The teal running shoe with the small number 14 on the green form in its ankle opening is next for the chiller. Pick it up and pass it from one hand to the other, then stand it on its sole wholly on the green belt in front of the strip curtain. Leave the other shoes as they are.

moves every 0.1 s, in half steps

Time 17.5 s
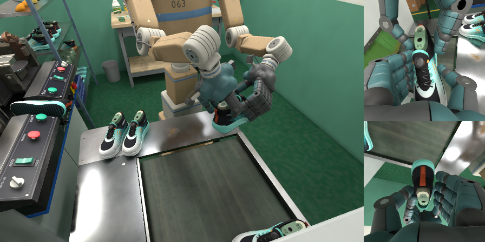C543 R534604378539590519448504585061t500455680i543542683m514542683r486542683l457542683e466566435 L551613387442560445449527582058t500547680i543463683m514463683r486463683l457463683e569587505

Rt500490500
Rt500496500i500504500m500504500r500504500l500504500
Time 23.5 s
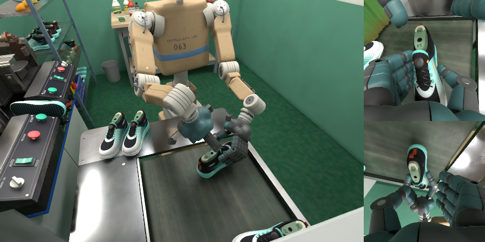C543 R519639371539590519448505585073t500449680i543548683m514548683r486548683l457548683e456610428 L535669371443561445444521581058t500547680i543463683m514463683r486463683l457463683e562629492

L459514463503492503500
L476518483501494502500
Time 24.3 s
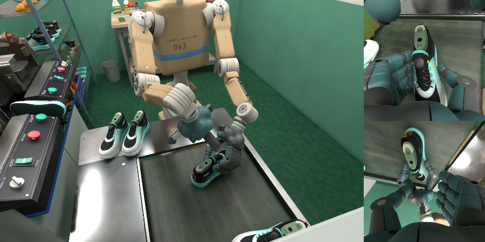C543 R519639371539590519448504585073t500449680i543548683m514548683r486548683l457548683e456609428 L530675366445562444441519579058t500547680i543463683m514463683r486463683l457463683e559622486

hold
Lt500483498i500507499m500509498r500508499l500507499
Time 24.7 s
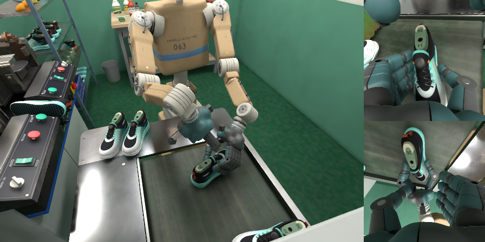C543 R519639371539590519448504585073t500449680i543548683m514548683r486548683l457548683e456609427 L530675365445562444442519579060t500549680i543462684m514462684r486462684l457462684e559622486

Li500499500m500499500r500499500l500499500
Lt500500499i500498500m500498500r500498500l500498500
Lt500500499i500498500m500498500r500498500l500497500
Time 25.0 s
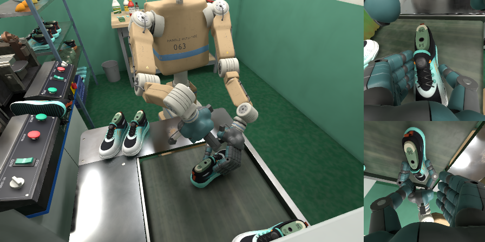C543 R519639371539590519448504585073t500449680i543548683m514548683r486548683l457548683e456609427 L530676365445561444441519579065t500551680i543461684m514461684r486461684l457461684e559622486

Lt500503500i500493500m500493500r500493500l500492500
Lt500509500i500486500m500486500r500486500l500484500
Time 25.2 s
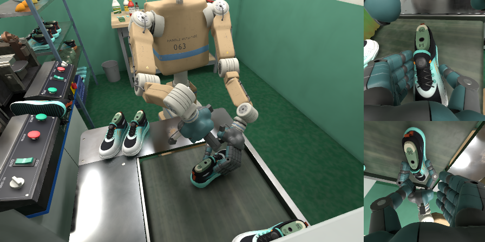C543 R519639371539590519448504585073t500449680i543548683m514548683r486548683l457548683e456609427 L530676365445561444441519579068t500552680i543459684m514459684r486459684l457459684e559622486

Lt500517500i500482500m500482500r500482500l500479500
Lt500521500i500484500m500484500r500484500
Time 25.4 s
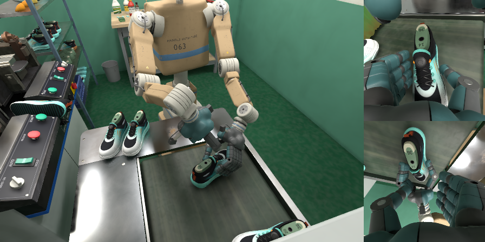C543 R519639371539590519448504585073t500449680i543548683m514548683r486548683l457548683e456609427 L530676365445562444441519579083t500557680i543448684m514449684r486449684l457448684e559622486

Lt500520499l500490500
L499494509t500506500
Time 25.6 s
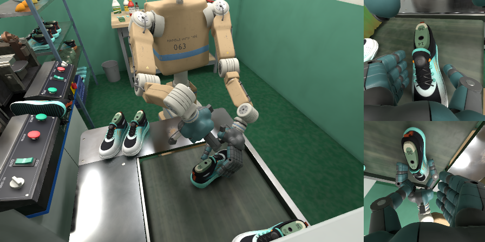C543 R519639371539590519448504585073t500449680i543548683m514548683r486548683l457548683e456609427 L530676366445562444441519579103t500569680i543440684m514440684r486440684l457440684e559622486

L499492511t500497500
L507486515t500493501
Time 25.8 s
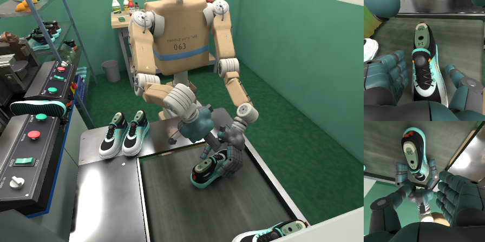C543 R519639371539590519448504585073t500449680i543548683m514548683r486548683l457548683e456609427 L531676366445562444441519579106t500571680i543439684m514439684r486439684l457439684e559622486

L517476520t500494500
L529458526t500496500
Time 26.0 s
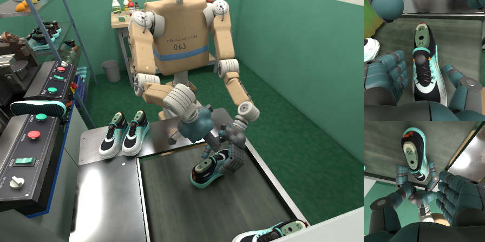C543 R519639371539590519448504585073t500449680i543548683m514548683r486548683l457548683e456609427 L532674367445562444441519579102t500567680i543439684m514439684r486439684l457439684e560625488

L536444535
L539428536
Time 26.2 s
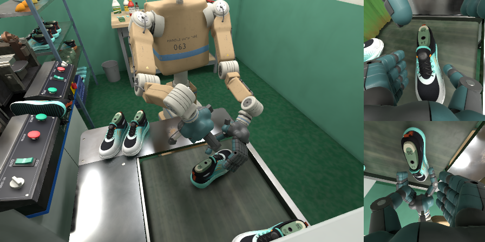C543 R519639371539590519448504585073t500449680i543548683m514548683r486548683l457548683e456609427 L537669370445562444441519578101t500566680i543439684m514439684r486439684l457439684e561629491

L536418535
L533418529
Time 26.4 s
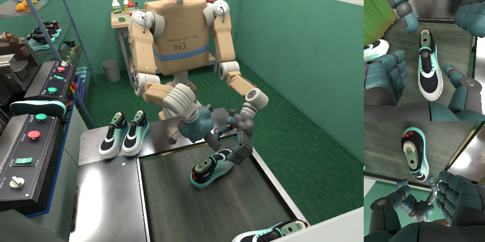C543 R519639371539590519448504585073t500449680i543548683m514548683r486548683l457548683e456609427 L541660374445562443441519578100t500565680i543439684m514439684r486439684l457439684e564631494

L526426523
L518442517
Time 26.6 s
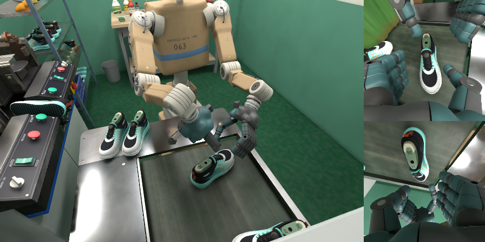C543 R519639371539590519448504585073t500449680i543548683m514548683r486548683l457548683e456609427 L544652376445562443441519578100t500565680i543439684m514439684r486439684l457439684e566631495

L510460511
L504478507
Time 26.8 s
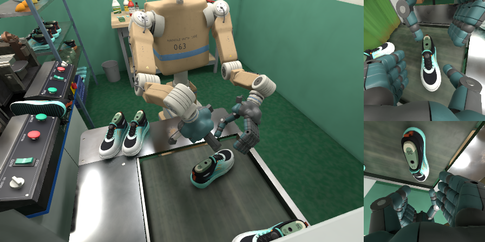C543 R519639371539590519448504585073t500449680i543548683m514548683r486548683l457548683e456609427 L545648377445562444441519578100t500565680i543439684m514439684r486439684l457439684e567631494

R499496504
hold
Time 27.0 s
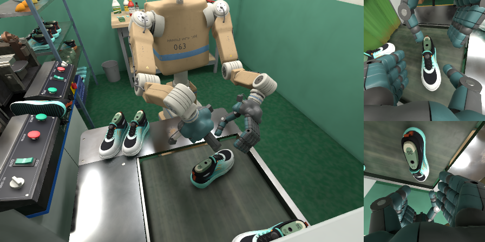C543 R519639371539590519448504585073t500449680i543548683m514548683r486548683l457548683e456609427 L545647378445562444441519579100t500565680i543439684m514439684r486439684l457439684e568630494

hold
L501496504
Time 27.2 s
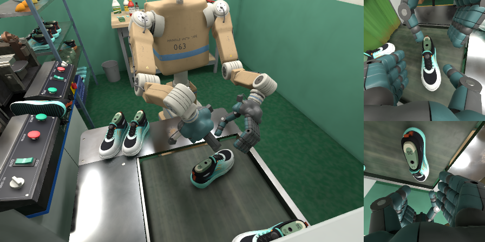C543 R519639371539590519448504585073t500449680i543548683m514548683r486548683l457548683e456609427 L545648377445562444441519579100t500565680i543439684m514439684r486439684l457439684e568630494

hold
hold
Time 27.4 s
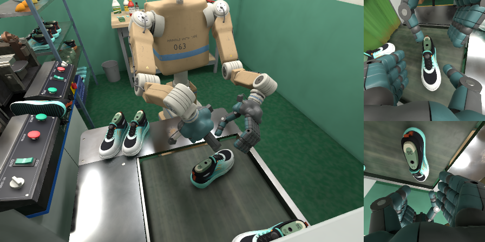C543 R519639371539590519448504585073t500449680i543548683m514548683r486548683l457548683e456609427 L545647377445562444441519579100t500565680i543439684m514439684r486439684l457439684e568630494

hold
hold
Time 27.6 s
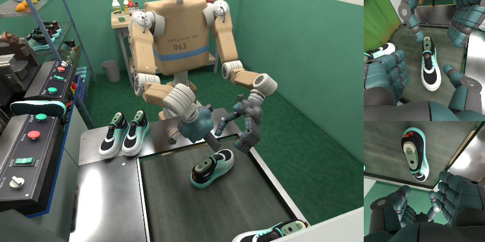C543 R519639371539590519448504585073t500449680i543548683m514548683r486548683l457548683e456609427 L545647377445562444441519579100t500565680i543439684m514439684r486439684l457439684e568630494

done
